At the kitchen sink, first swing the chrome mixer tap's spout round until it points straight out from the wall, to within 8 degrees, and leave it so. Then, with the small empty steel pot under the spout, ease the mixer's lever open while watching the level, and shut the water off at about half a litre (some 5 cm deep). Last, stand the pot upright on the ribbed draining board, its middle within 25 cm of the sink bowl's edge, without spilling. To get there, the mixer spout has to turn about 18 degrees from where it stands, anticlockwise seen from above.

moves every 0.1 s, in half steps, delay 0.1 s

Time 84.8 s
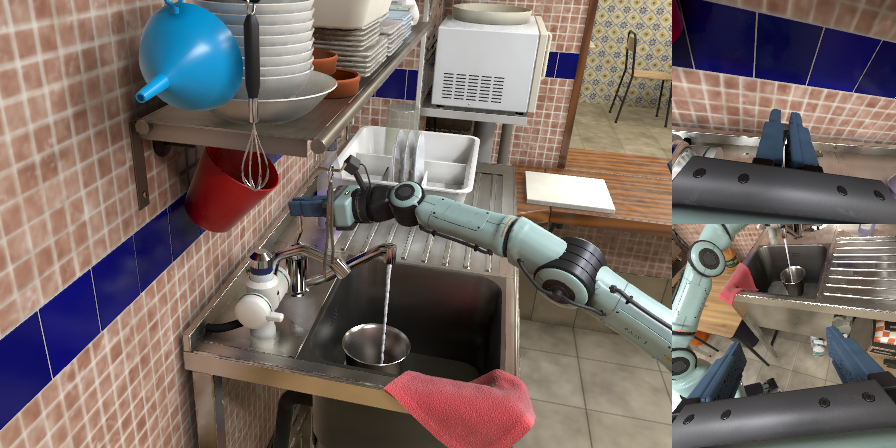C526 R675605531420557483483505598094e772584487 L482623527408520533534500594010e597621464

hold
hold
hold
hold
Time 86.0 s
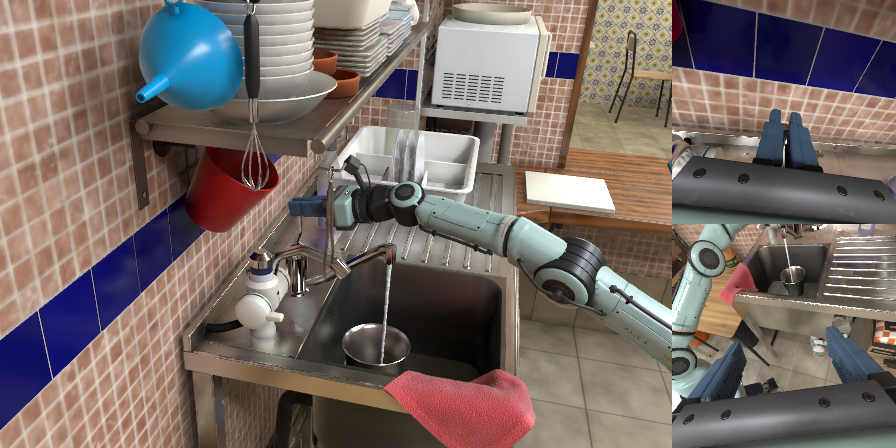C526 R675605531420557483483505598094e772584487 L482623527408520533534500594010e597621464

hold
hold
hold
hold
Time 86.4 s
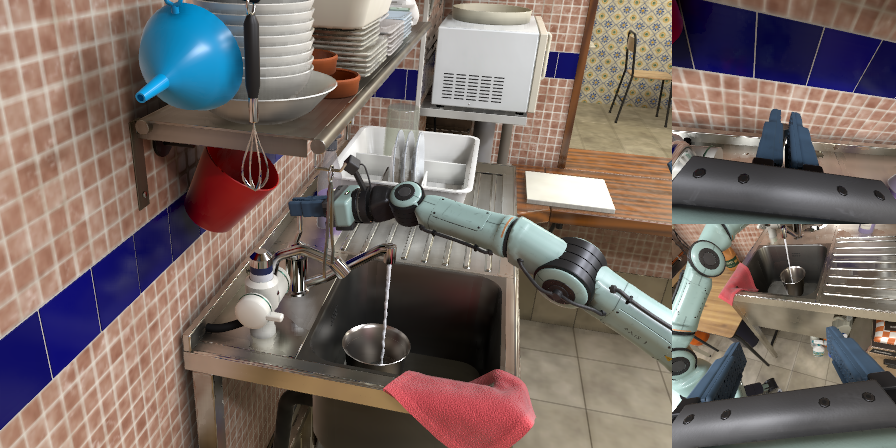C526 R675605531420557483483505598094e772584487 L482623527408520533534500594010e597621464

hold
hold
hold
hold
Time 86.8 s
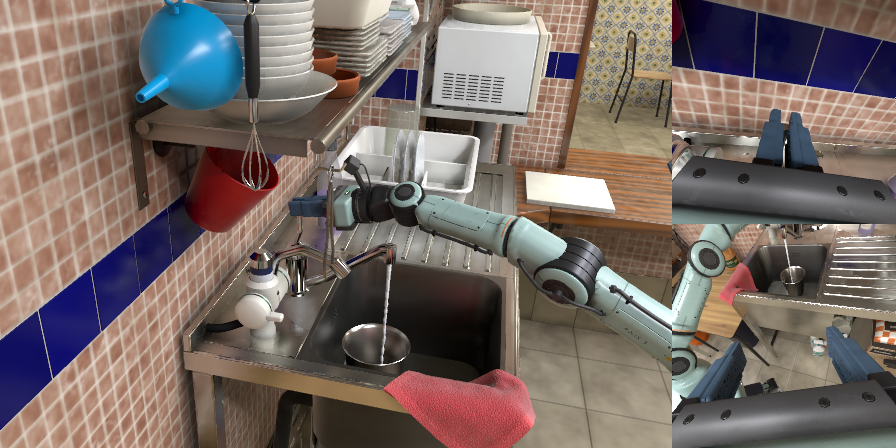C526 R675605531420557483483505598094e772584487 L482623527408520533534500594010e597621464

hold
hold
hold
hold
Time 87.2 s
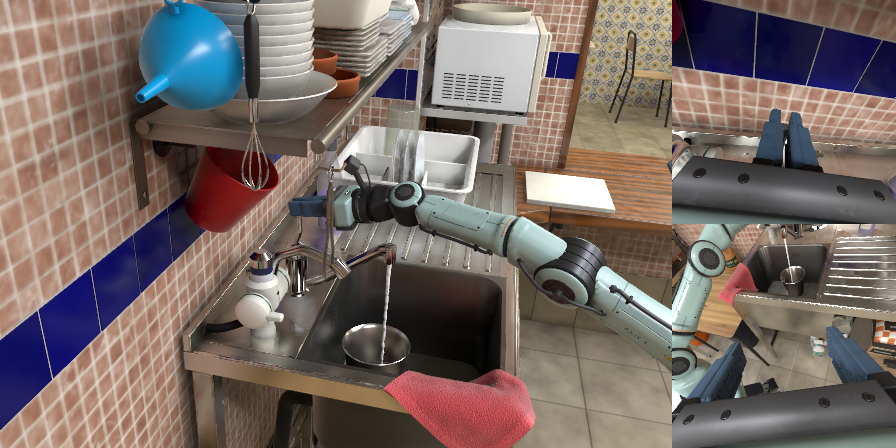C526 R675605531420557483483505598094e772584487 L482623527408520533534500594010e597621464

hold
hold
hold
hold
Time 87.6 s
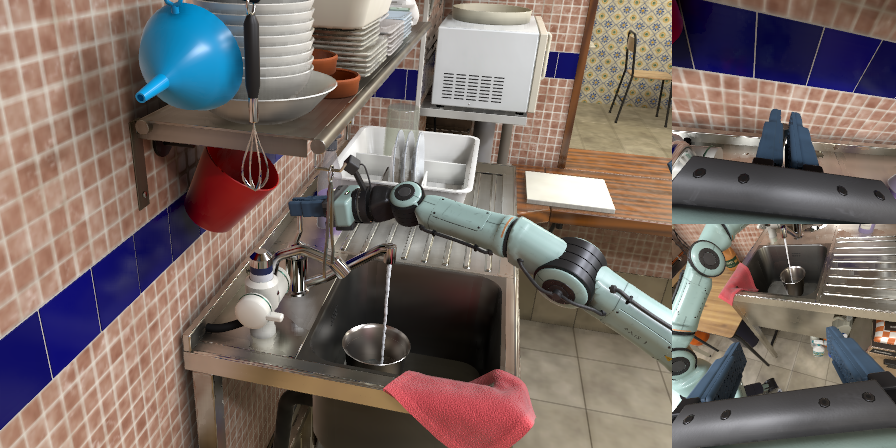C526 R675605531420557483483505598094e772584487 L482623527408520533534500594010e597621464

hold
hold
hold
hold
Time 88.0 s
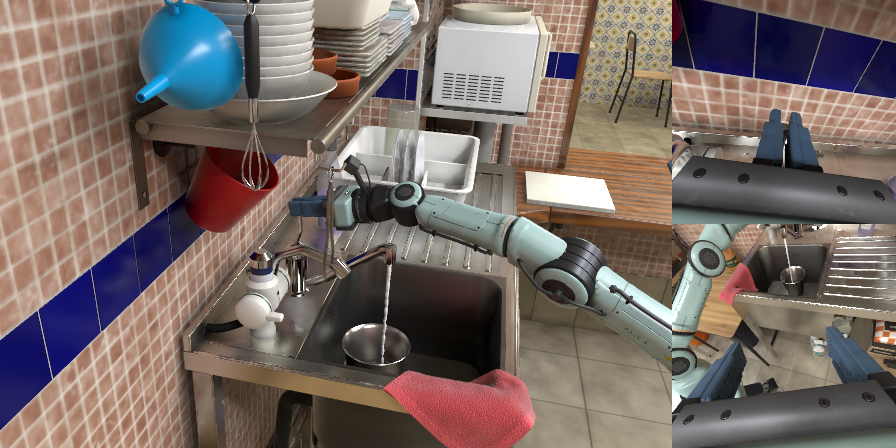C526 R675605531420557483483505598094e772584487 L482623527408520533534500594010e597621464

hold
hold
hold
hold
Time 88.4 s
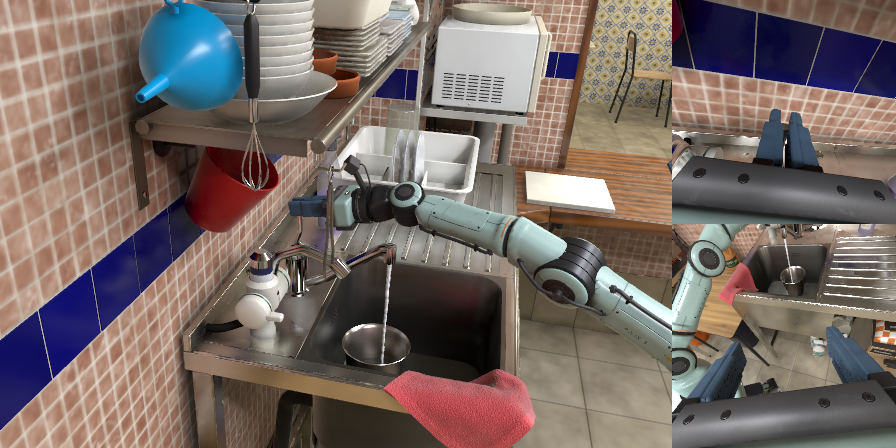C526 R675605531420557483483505598094e772584487 L482623527408520533534500594010e597621464

L501500508
L511500505
L522502502498500502500
L534506499496500502500
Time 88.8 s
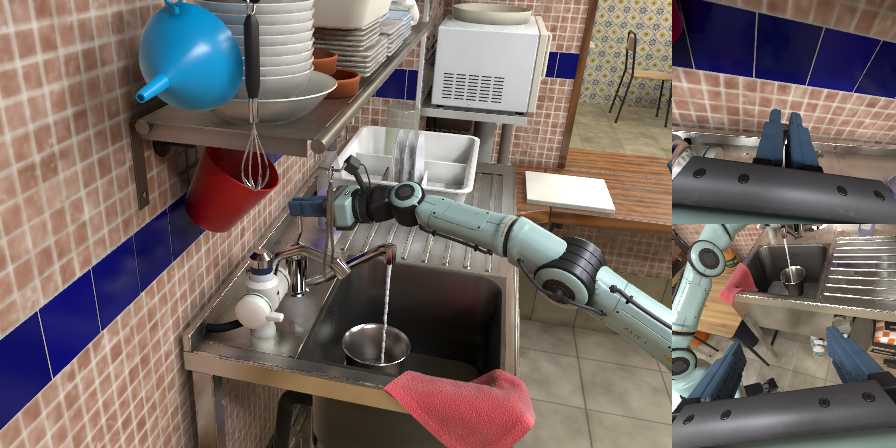C526 R675605531420557483483505598094e772584487 L483623527408519533534500594010e598619463

L544510496
L548512495494500499500
L544514496
L532512499
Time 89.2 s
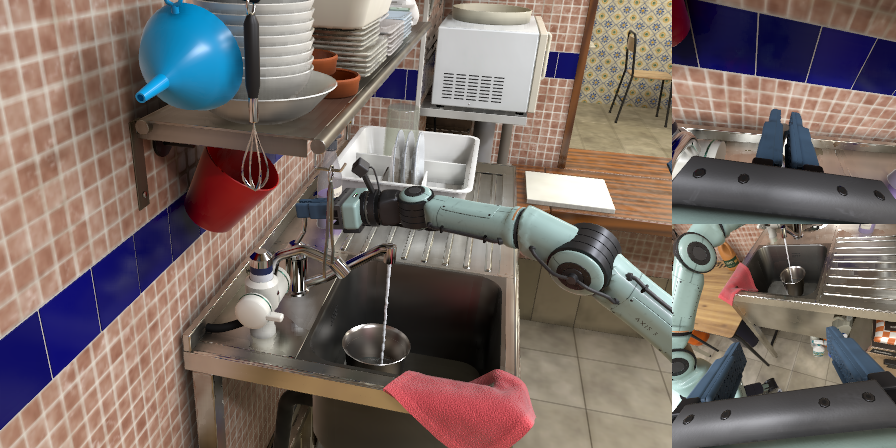C526 R675605531420557483483505598094e772584487 L487624526407518532533501594010e601612461

L522510500
hold
hold
hold
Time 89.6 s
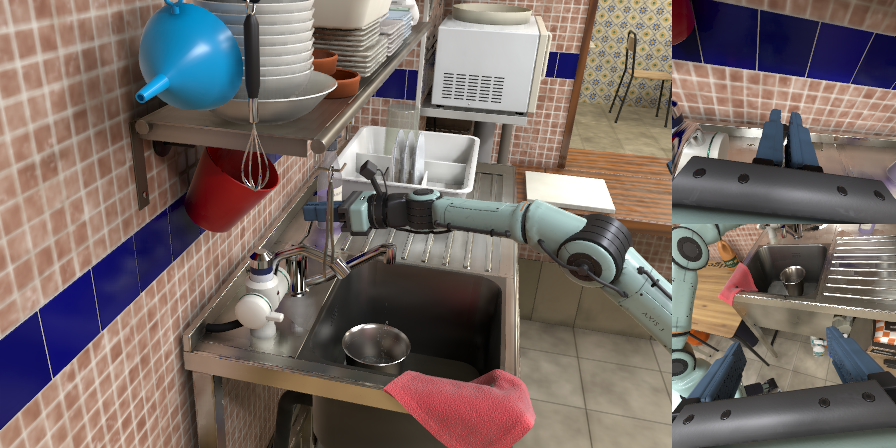C526 R675605531420557483483505598094e772584487 L489625525407518532532502595010e603608460

hold
L502498500500500500500
hold
hold
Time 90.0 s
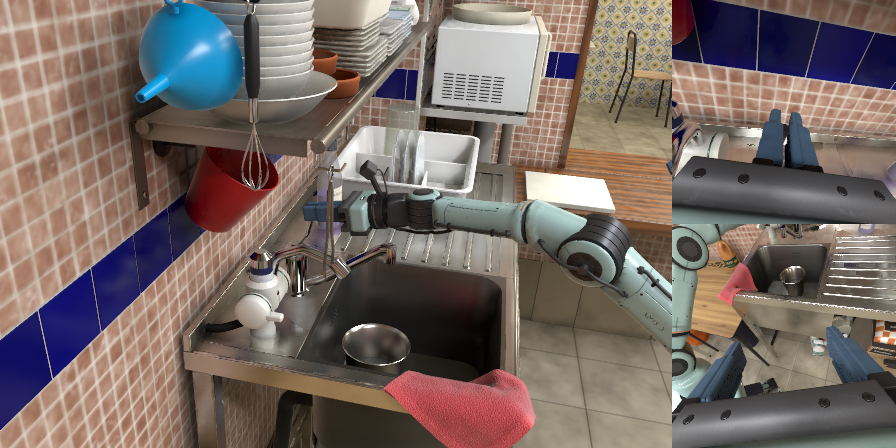C526 R675605531420557483483505598094e772584487 L489625525407518532532502595010e603609460

hold
L500500500
hold
hold
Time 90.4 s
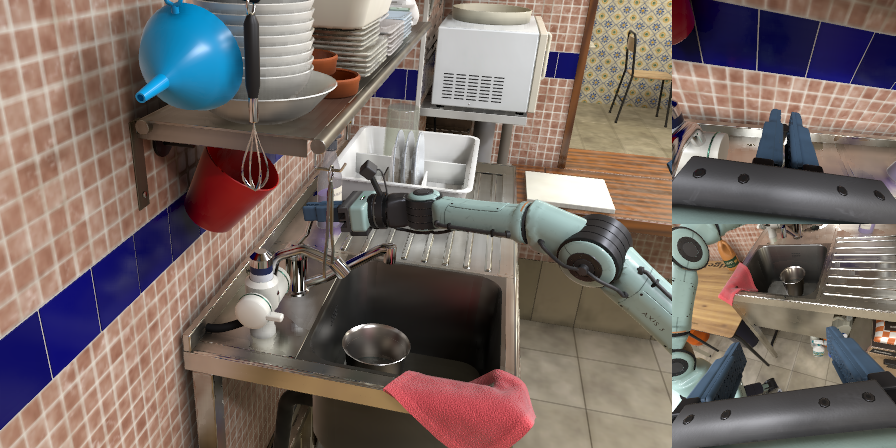C526 R675605531420557483483505598094e772584487 L489625525407518532532502595010e603609460

hold
L500500500500500500524
hold
hold
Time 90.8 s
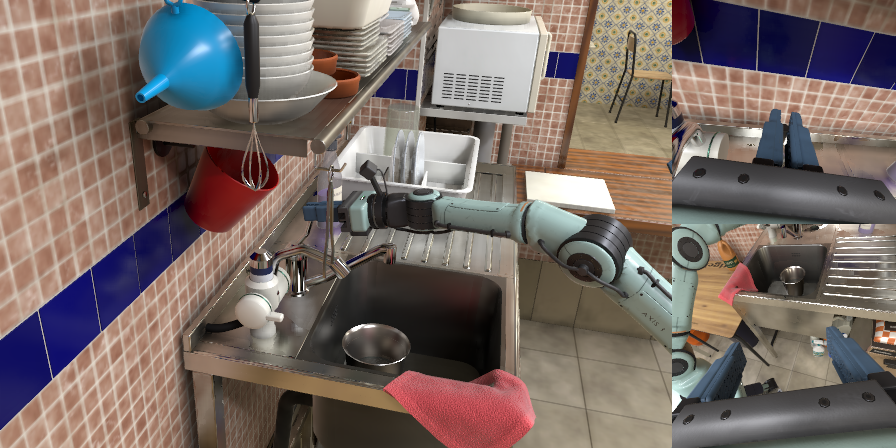C526 R675605531420557483483505598094e772584487 L489625525407518532533502595021e603609460

hold
hold
L514496497
L537490492498502498506
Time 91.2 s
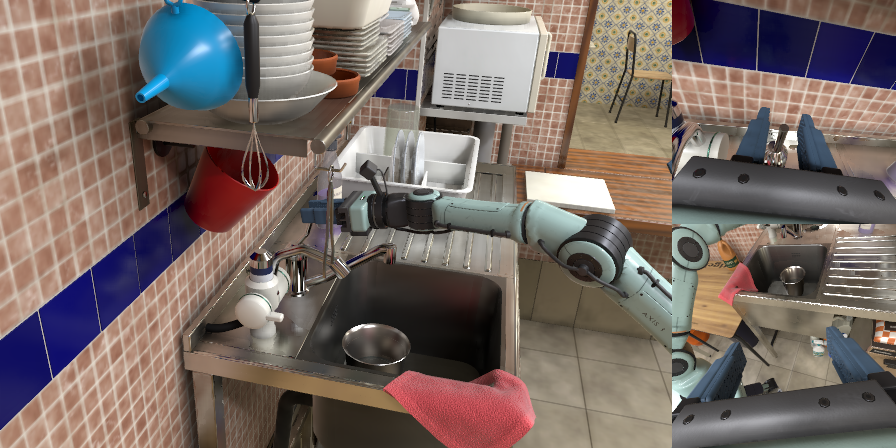C526 R675605531420557483483505598094e772584487 L489625525407518532533502595034e603609460

L566482479
L593474461
L611474441
L621480424500500500500
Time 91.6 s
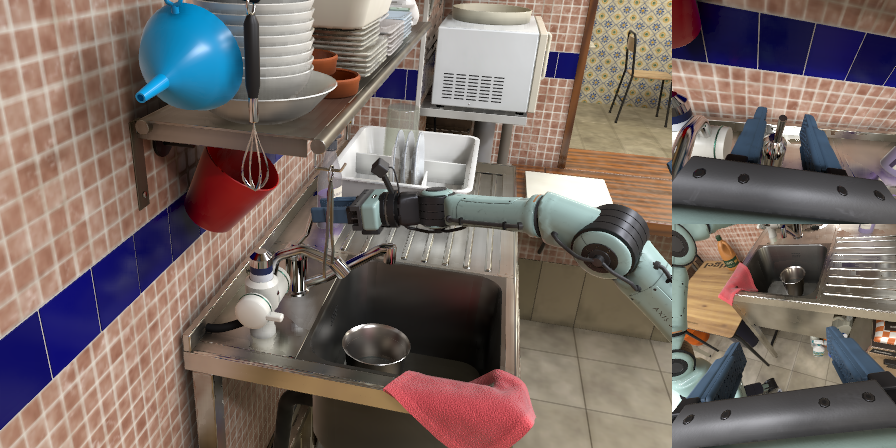C526 R675605531420557483483505598094e772584487 L497623523407519532533503594040e607601455

L624498413500500496500
L623516407497500490500
L614542412494498480500
L601566420491498469500
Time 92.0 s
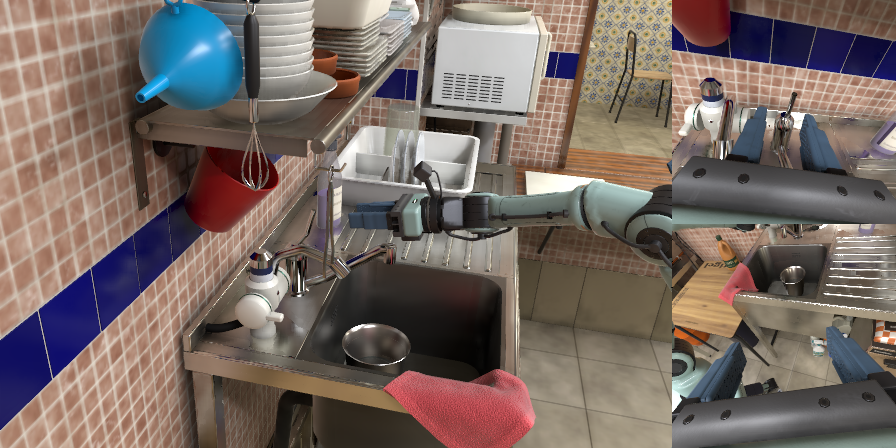C526 R675605531420557483483505598094e772584487 L517622509408521532533502594040e622586437

L582588434490496461500
L563600448488496455500
L548608461487496453500
L537610468487496451500
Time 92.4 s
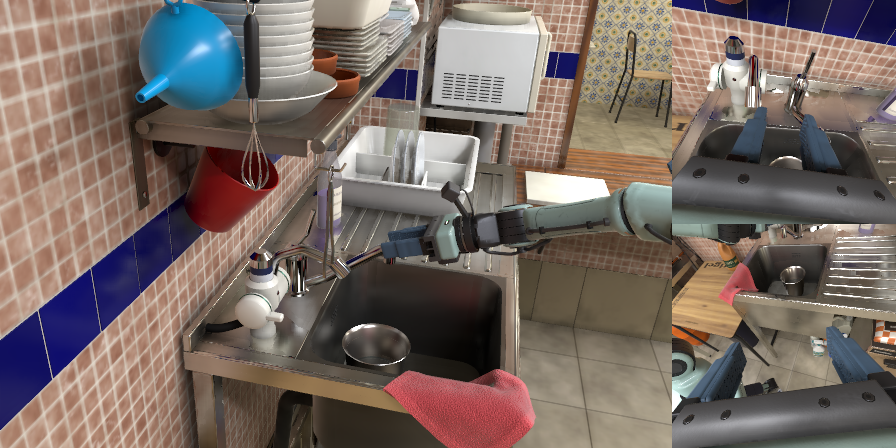C526 R675605531420557483483505598094e772584487 L529634499413539529532501595040e627582430

L528614477489496451500
L520616482493496450500
L511620489497496450500
L502626496503494451504
